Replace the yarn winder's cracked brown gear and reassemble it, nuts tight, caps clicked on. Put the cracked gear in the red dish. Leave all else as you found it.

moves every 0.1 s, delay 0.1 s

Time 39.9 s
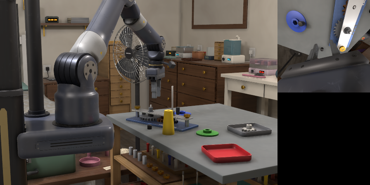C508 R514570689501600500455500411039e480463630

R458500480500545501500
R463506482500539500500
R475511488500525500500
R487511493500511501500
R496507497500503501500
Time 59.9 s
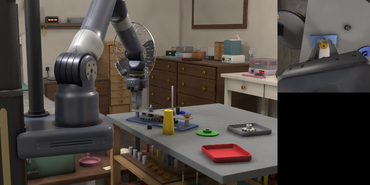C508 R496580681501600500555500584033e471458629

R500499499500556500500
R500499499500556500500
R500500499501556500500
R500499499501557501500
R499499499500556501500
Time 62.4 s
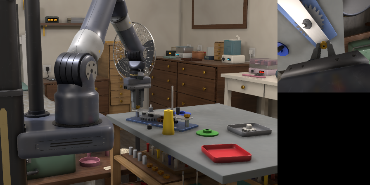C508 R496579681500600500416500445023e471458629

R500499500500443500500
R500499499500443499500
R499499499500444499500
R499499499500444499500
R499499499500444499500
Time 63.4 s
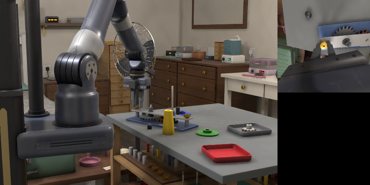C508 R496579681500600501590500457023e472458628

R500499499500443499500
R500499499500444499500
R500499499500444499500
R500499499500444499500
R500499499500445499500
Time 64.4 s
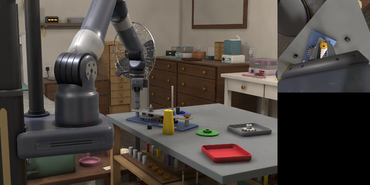C508 R495579681499600500490500599023e472458629

R500499499501444499500
R500499499500449499500
R500499500500468499500
R500499500501488499500
hold
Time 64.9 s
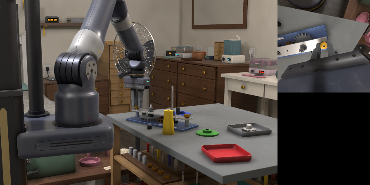C508 R495579681500600500421500561023e471458628

hold
R500499500500500500510
hold
hold
R500500498
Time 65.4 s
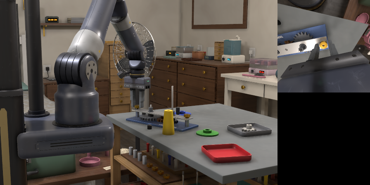C508 R495579681500600500420500560033e471458629

R500500498500504500500
R500499499500524500500
R500499499501545500500
R500499499501554500500
R500499499500557500500
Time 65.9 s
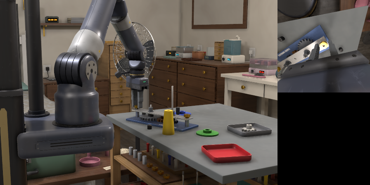C508 R496579681500600501455500589033e471458628

R500499500500557500500
R499500499500556500500
R500500499501556500500
R500499499501556501500
R500499499501557501500
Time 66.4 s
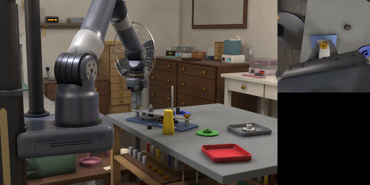C508 R496579681501600501556499583033e471458628

R500499499500557500500
R500499499500556500500
R500499499500557501500
R500500499501558501500
R500500499501557500500
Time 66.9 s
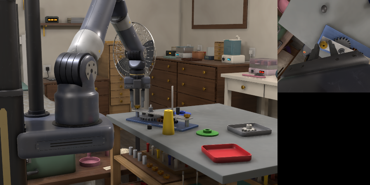C508 R496579681500600500600500490033e471458628

R499499499500557500500
R499499499500556501500
R500499499501556501500
R500499499501557500500
R500499499500557500500
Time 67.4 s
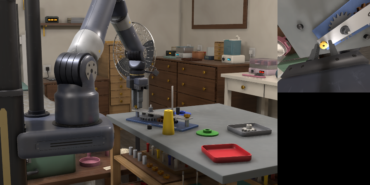C508 R496579681500600501539501408033e471458628

R500500500500557500500
R500500500501556500500
R500499499501553500467
R500499498500532501500
R500499499500511501500
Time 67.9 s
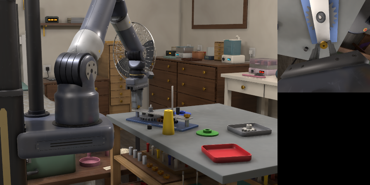C508 R496579681501600500443501418025e471458628

R500499499500502500500
R500499499500497500500
R500499499500477500500
R500499499500457499500
R500499499500448499500
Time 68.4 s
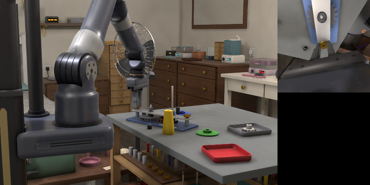C508 R496579681500600500459500409023e471458628

R500499499500447500500
R500499499500447499500
R500499499500447499500
R500499499500446499500
R500499499500446499500
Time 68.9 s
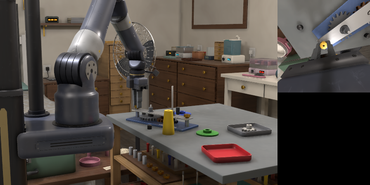C508 R496579681500600501555500416023e471458628

R500499499500446499500
R500499499499447499500
R500499499499446499500
R500499499500447499500
R500499499500446499500
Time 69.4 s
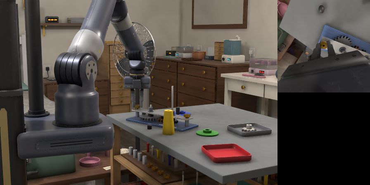C508 R496579681500600500600500502023e471458628

R500499499500446499500
R500499499500447499500
R500498499500447499500
R500497499500447499500
R500497499500447499500
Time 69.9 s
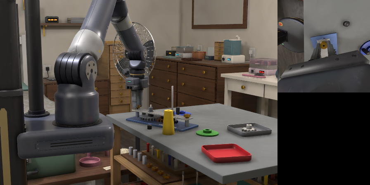C508 R496579681499600500551500586023e472458628

R500496499501446499500
R499496499501450499500
R500498499500468499500
hold
hold
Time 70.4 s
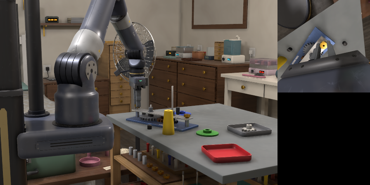C508 R496578681501600500475500597023e471457628

hold
R499493499
R499488500500502500500
R497490505500511500500
R495497511500522501500
R493504514500533501500
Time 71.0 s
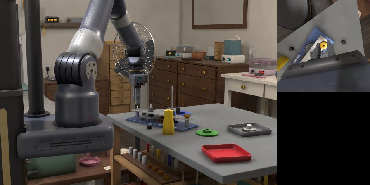C508 R495575682501600500482500598023e470456627

R492508514501542500500
R492510514501545500500
R493512513500546500500
R493513513500547501500
R494513513501547500500
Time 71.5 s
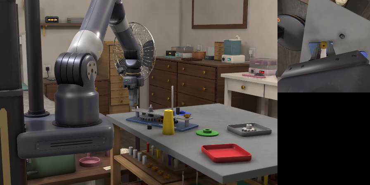C508 R491579690500600500554500584023e469461633

R494513512501546500500
R494514511501544500500
R495516509501535501500
R497517506500524501500
R498514503500513500500
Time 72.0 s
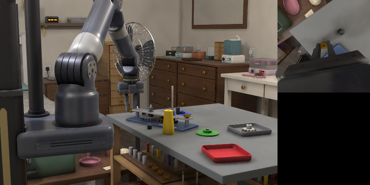C508 R488588696500600501598500519023e469468640

R499509500
R500504499
hold
R500503499500500500500
hold
R500503499500500500517
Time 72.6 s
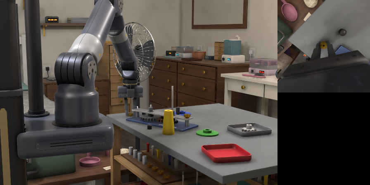C508 R488592697500600500600500507023e469470643

R500501499
R500497499
hold
hold
hold
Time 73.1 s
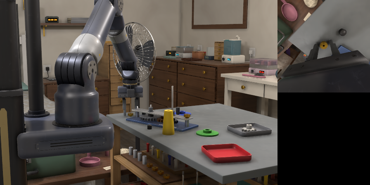C508 R488592697500600500600500507040e469470642

R500492499
R501485499
R507481501500502500500
R515481503500507500500
R525479499500522500500
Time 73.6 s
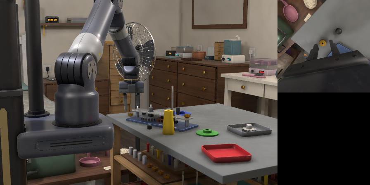C508 R490586698500600500600500505040e469468640

R533478493500537500500
R535479486501545500500
R533482481501548500500
R531484478500548500500
R531485476500549500500
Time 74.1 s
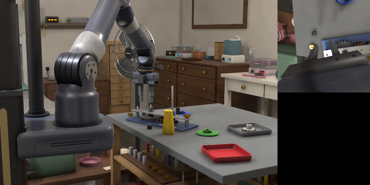C508 R507575692500600501576500436040e476464633

R530486475500549500500
R529487473500550500500
R528488472500549500500
R527489471500549500500
R527489470501549500500
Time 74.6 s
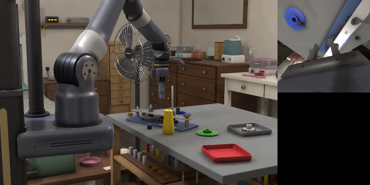C508 R523568678500600500494500400040e482459624

R526490469501548500500
R525491468500549500500
R524492467500549500500
R523494465500549500500
R522495464500549500500
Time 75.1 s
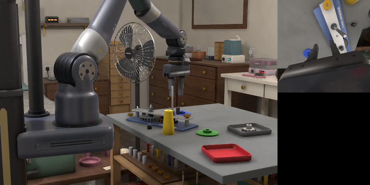C508 R537564661500600501416501445040e487455614

R519497464500549500500
R515499463500547500500
R508505461500540500500
R502510463500530500500
R498515475500516500500
